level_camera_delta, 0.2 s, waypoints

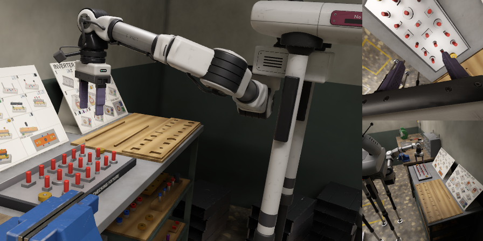R -223 223 931, 0 100 -1, -67 1 75, 77. Camera 1294, 2 25 97, 100 -9 0

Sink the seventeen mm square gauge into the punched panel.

R505494510501501501533
